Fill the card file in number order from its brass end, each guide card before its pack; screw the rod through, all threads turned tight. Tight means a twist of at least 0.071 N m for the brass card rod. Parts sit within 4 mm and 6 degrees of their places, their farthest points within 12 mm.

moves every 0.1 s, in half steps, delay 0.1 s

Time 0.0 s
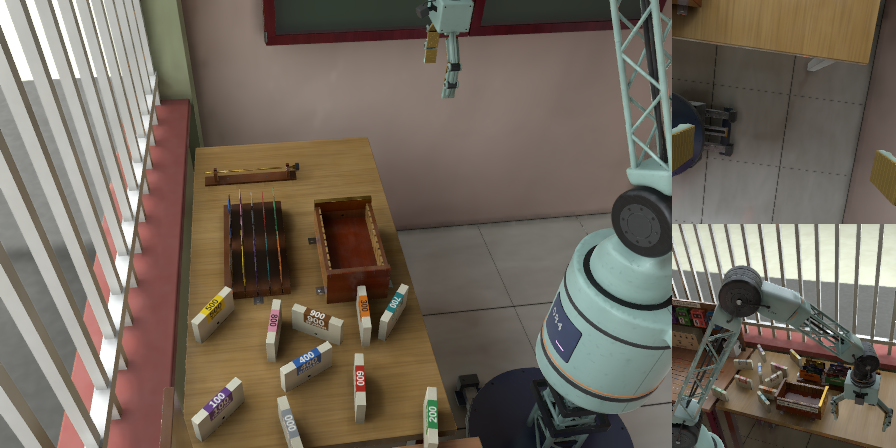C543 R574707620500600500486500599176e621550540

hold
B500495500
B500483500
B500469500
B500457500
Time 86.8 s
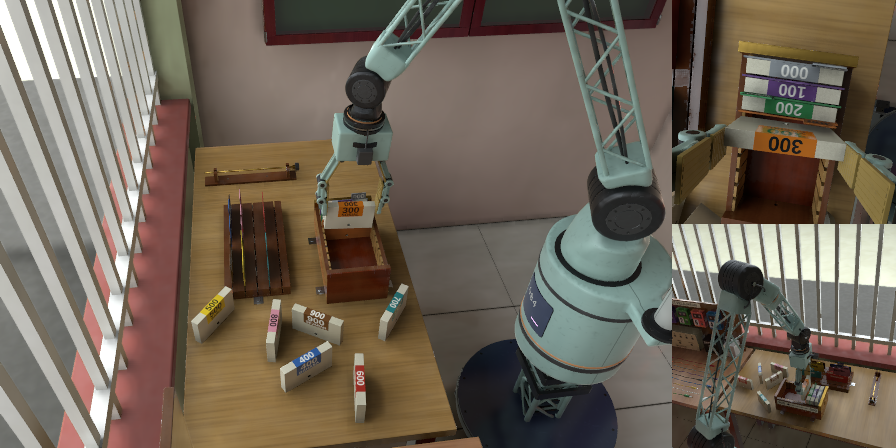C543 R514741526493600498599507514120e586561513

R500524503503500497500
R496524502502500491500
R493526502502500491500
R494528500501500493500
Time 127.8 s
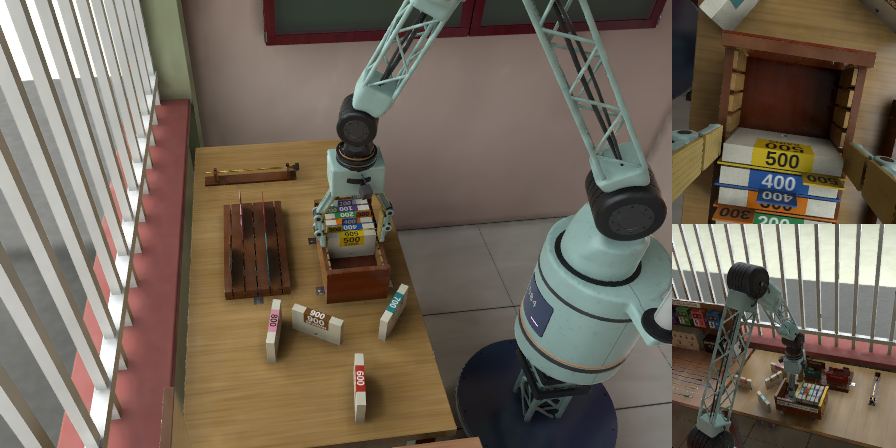C543 R515756516500600500401500485132e572568508

R500496500
R500492500
R500472500
R500438500
R501434499
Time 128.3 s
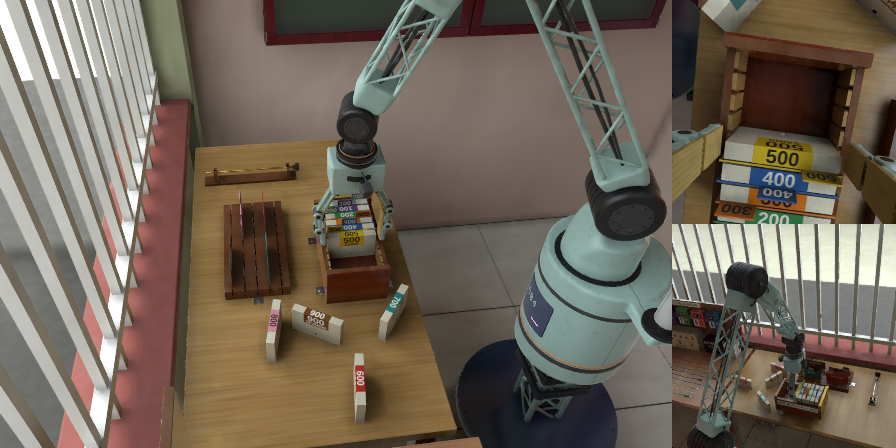C543 R514753516500600500401500485131e574567508

R501466499
hold
hold
R500500500
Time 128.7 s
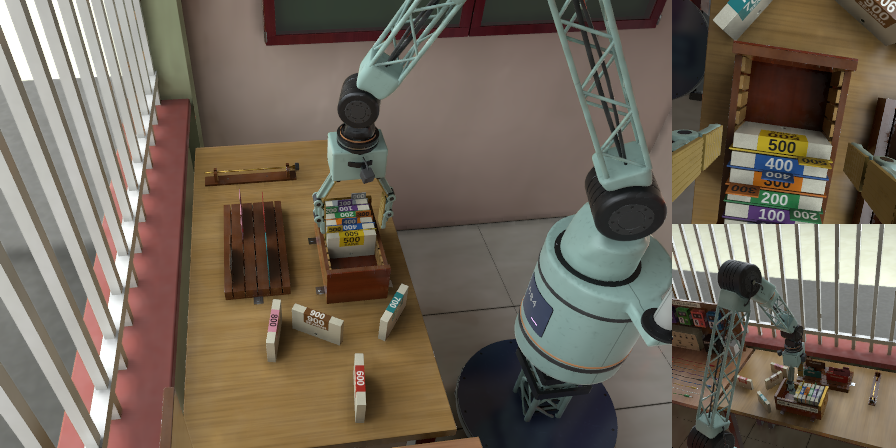C543 R515744515500600500401500485131e581563507

R493492505500502500460
R483478509500504500460
R468474514500520500460
R453482519500548500500
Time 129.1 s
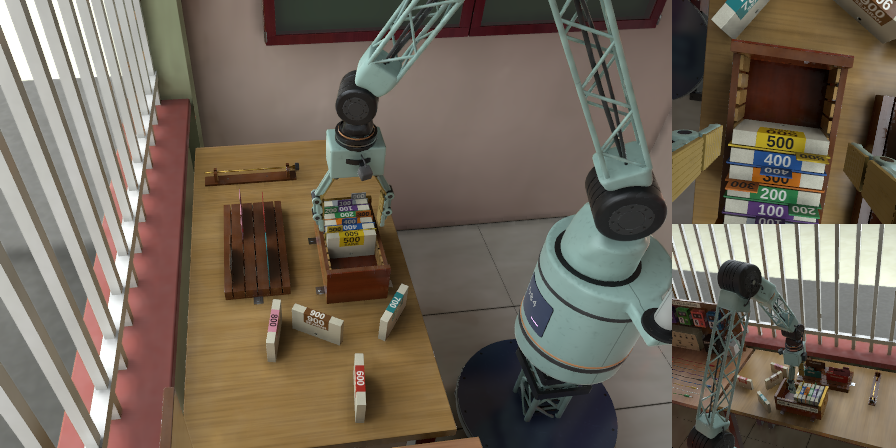C543 R513742516500600500401500487131e582562507

R446492524500570500460
R449498524500578500460
R451500521501580501460
R453506519501582501460
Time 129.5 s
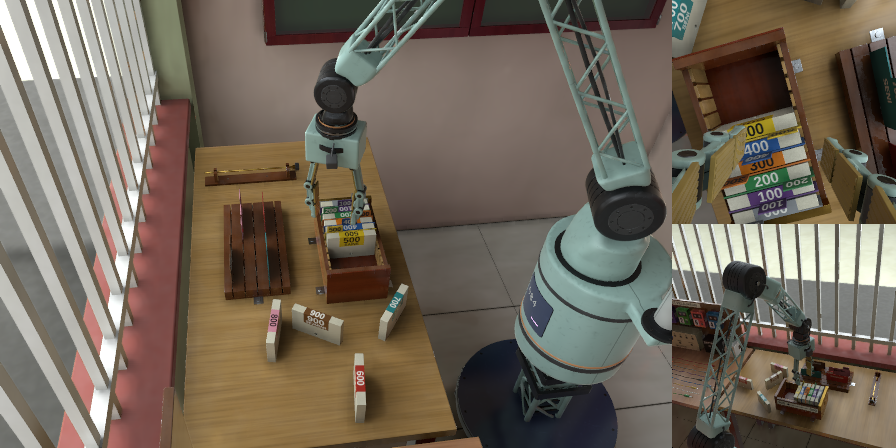C543 R501739522501600499409501541070e576566510

R454506521501582501460
R453506522501580501466
R454506521501580501500
R454506521501582501500
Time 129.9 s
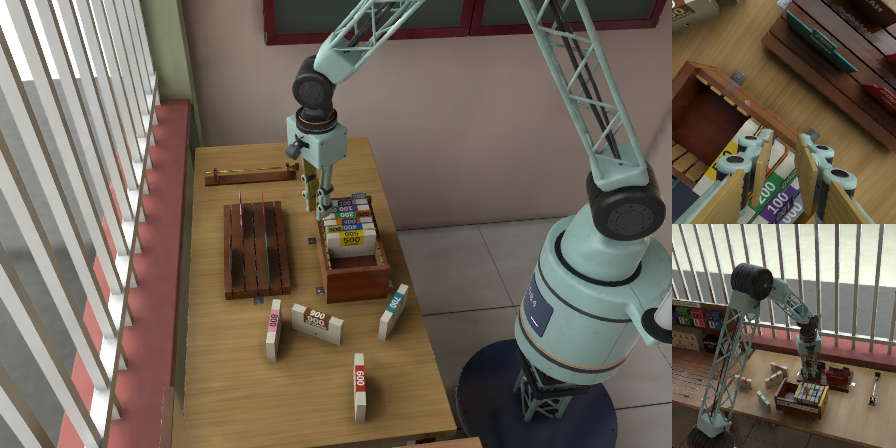C543 R492740526501600499443501582019e570570512

R454508521502582504500
R453508519502580504500
R454508521501580501500
R453508522501582501500
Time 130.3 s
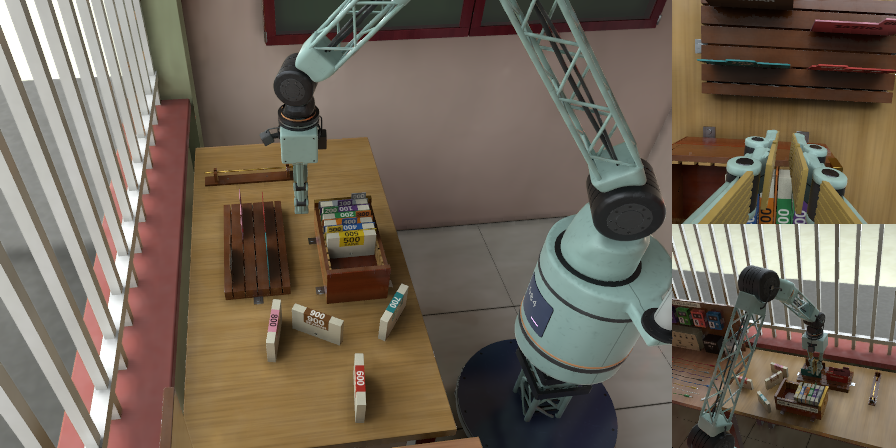C543 R482742530501600500502500600014e564574515

R454508521501582501500
R454508521500580503500
R454512521500580503500
R454514521503582503500
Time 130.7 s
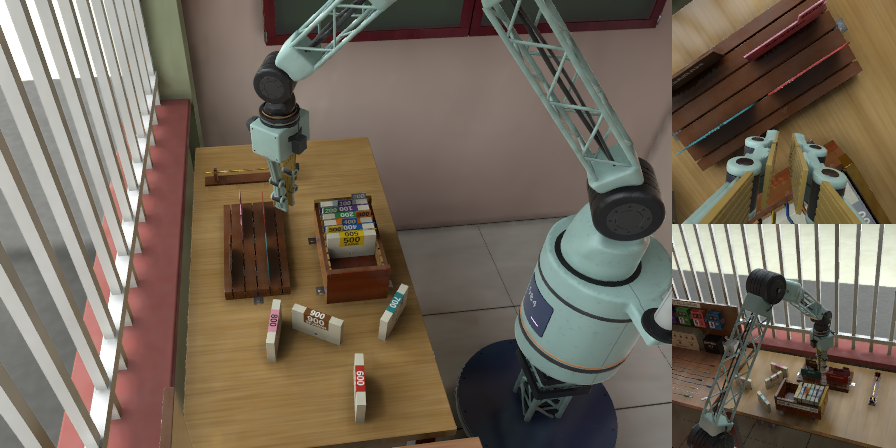C543 R472743535501600499560500580014e557580518

R453518519503580503500
R453524519501578501500
R461528519500562503500
R474534511500536503500
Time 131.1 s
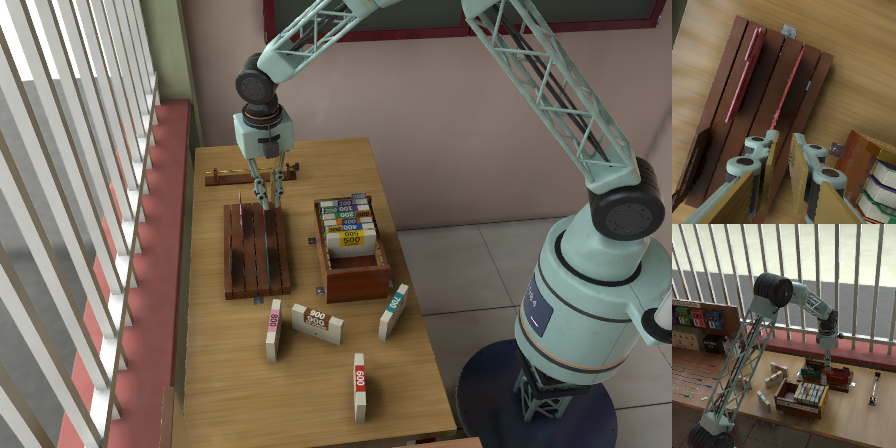C543 R461747539501600500595499530014e549587521

R488526505502514504500
R496514502
R501502499
hold
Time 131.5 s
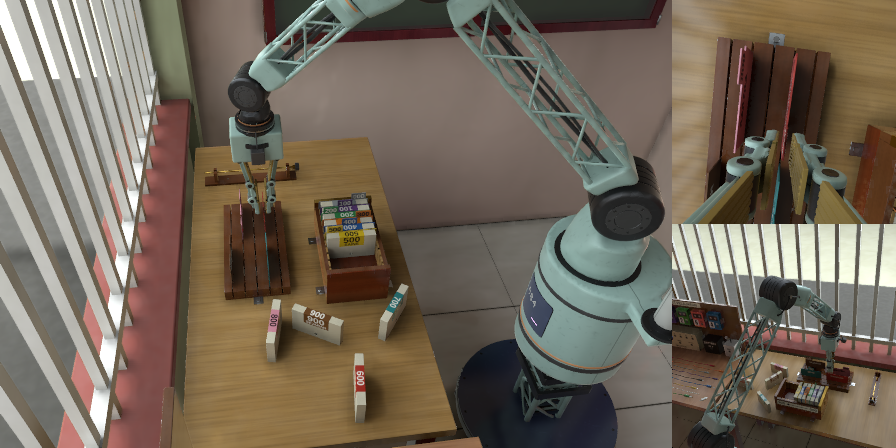C543 R458753541501600500599499514014e545592522

R500500500500500500500
hold
hold
R500512500
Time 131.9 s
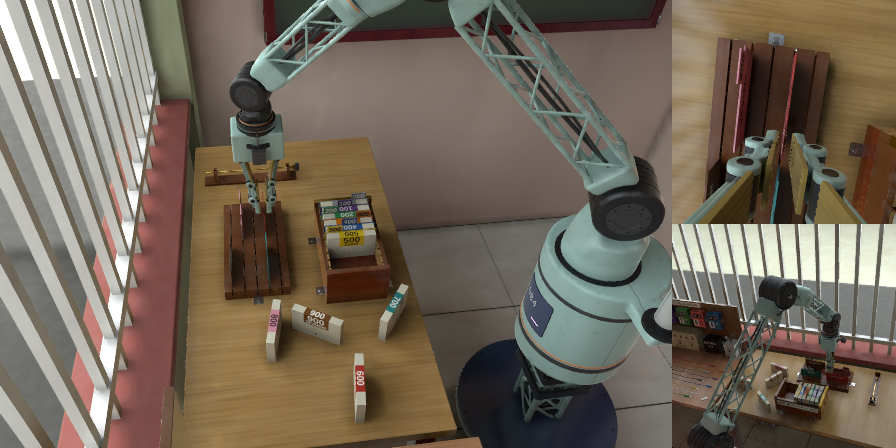C543 R458753541500600500599500514014e545591522

R500522500
R500528500
R501524499
R500514500
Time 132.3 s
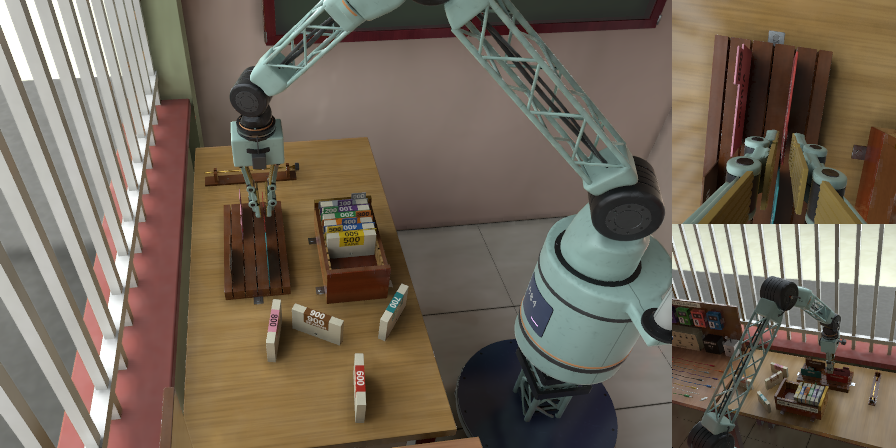C543 R458757541500600500599500514014e544593522

R500504500
hold
hold
R500500500500500500486
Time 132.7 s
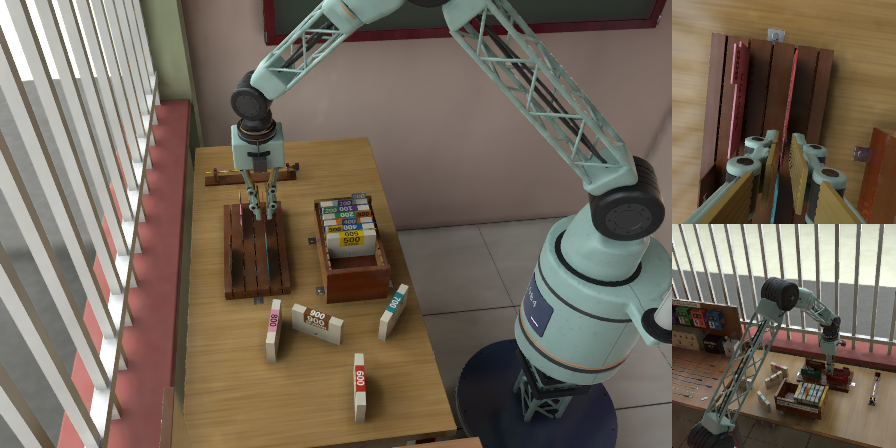C543 R458758541500600500599500514014e543594522

R500500500
hold
hold
hold
